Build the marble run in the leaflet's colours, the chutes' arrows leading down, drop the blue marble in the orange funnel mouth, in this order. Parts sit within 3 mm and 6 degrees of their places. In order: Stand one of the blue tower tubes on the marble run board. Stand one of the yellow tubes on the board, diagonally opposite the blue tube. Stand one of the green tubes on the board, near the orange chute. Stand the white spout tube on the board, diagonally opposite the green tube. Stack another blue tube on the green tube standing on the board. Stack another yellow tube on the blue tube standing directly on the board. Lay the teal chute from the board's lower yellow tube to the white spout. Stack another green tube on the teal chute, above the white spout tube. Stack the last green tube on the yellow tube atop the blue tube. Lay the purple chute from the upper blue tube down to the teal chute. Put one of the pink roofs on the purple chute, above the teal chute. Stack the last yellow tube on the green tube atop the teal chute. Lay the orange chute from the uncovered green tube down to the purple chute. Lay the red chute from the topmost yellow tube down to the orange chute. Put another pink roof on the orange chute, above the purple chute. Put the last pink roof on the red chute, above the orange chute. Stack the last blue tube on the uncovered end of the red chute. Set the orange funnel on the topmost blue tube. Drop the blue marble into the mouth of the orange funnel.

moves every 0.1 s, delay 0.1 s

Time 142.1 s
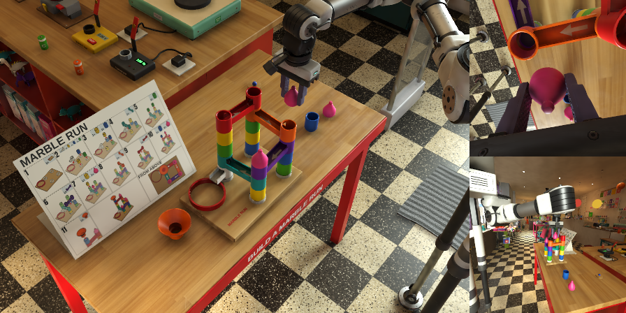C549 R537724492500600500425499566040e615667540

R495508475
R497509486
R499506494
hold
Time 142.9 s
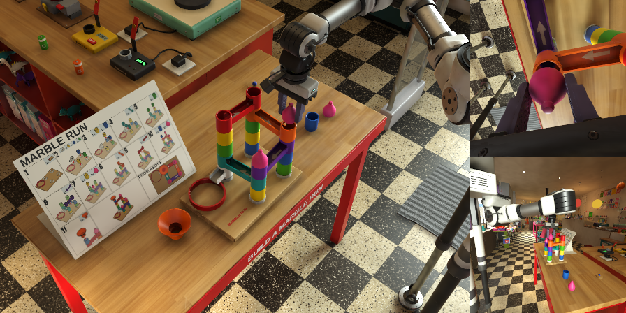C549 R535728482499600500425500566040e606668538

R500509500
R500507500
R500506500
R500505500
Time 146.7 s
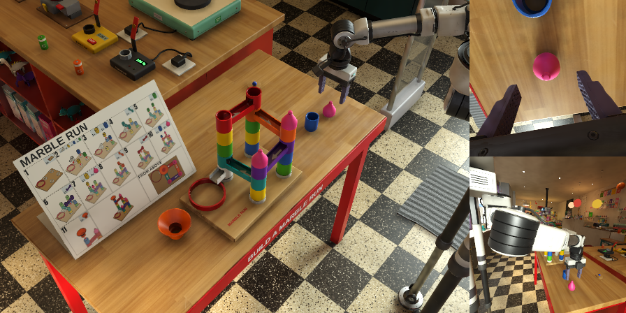C549 R576770548499600500425499566068e663691535

R500512499
R500525499
R500532499
R500531500
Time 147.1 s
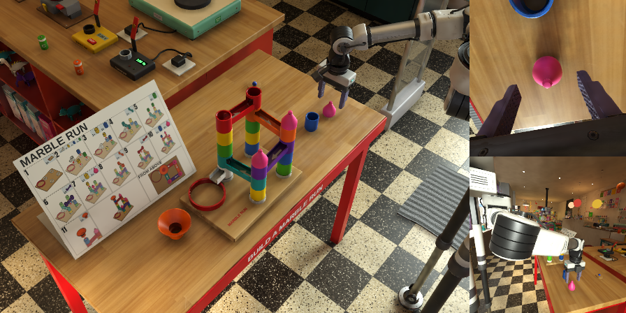C549 R576775548499600500425499566068e662693535

R500524500
R500515500
R500507500
hold
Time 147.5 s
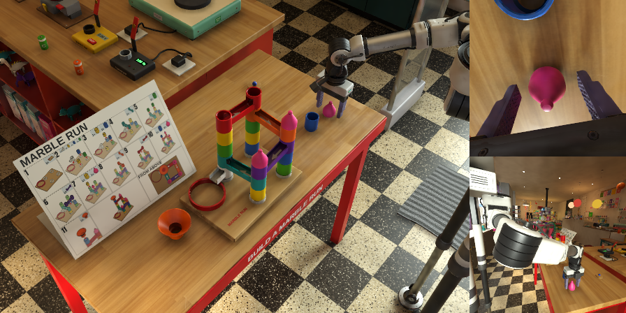C549 R576786548499600499425500566068e661698535

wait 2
R500500500500500500460
R500500500500500500460
R500500500500500500460
R500500500500500500460
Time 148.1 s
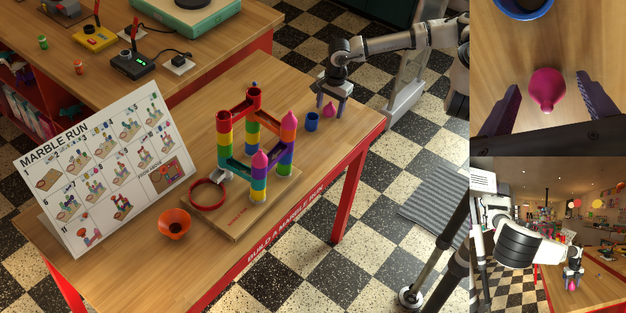C549 R575786548499600500425499566060e661699535

R500500500500500500460
R500500500500500500490
R500492500500500500490
R500479500500500500490
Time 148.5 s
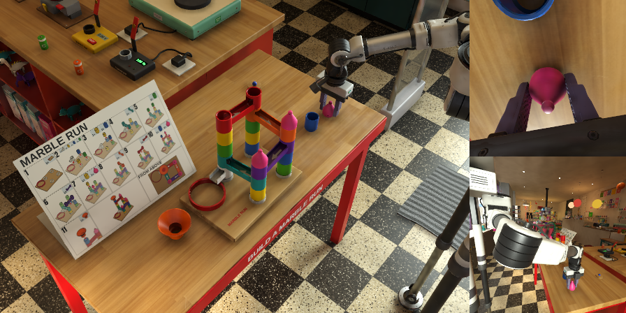C549 R575786548499600500425499566040e661699535

R500462500e506482500
R501449500e506475500
R499440499e505471500
R495436497
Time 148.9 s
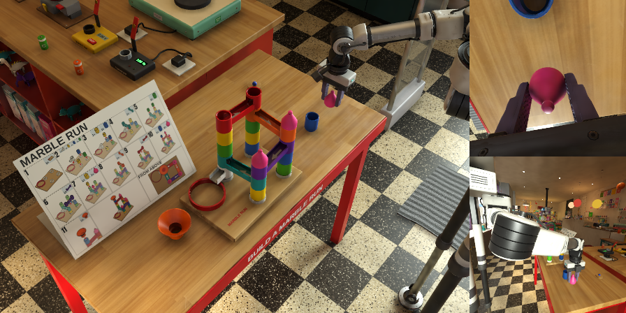C549 R576775548499600500425499566040e663692535

R490436493
R483439488
R475444482
R467449476
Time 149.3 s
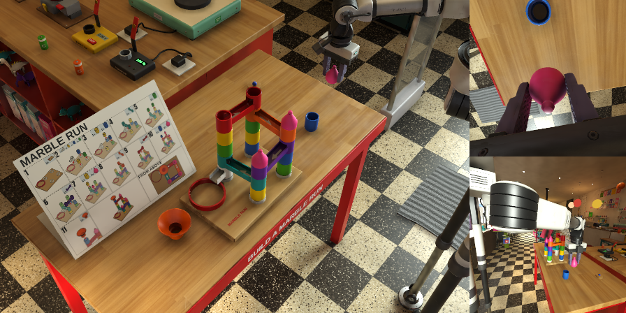C549 R572746546499600500425499566040e662678536

R460457471
R455466468
R451474465
R449479463
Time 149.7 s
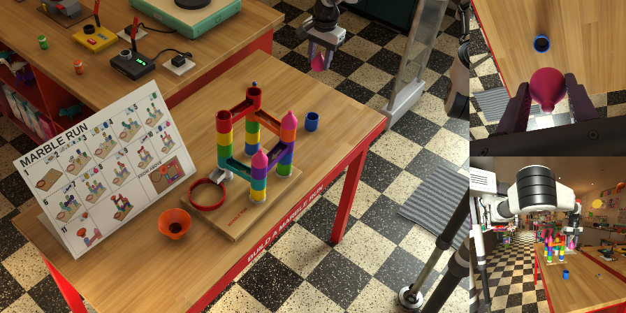C549 R557727534500600500425500566040e647668539

R448482462
R448484462
R449486464
R452487466
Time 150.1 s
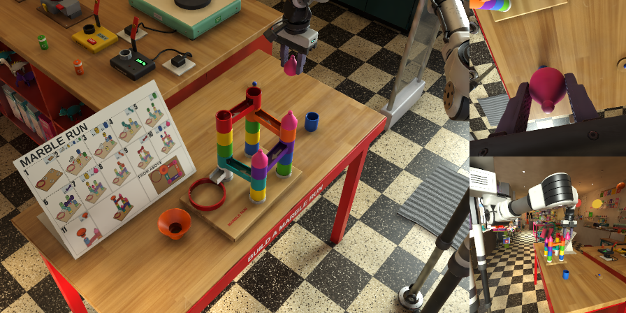C549 R536720519500600500425500566040e623663540

R458490469
R464493474
R472497480
R481501486
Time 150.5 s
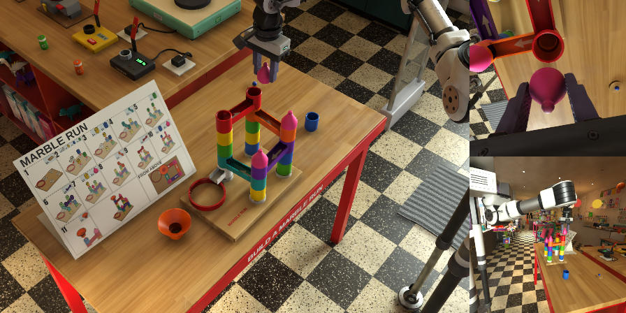C549 R518716506500600500425501566040e603660535

R489503491
hold
R499501499
hold
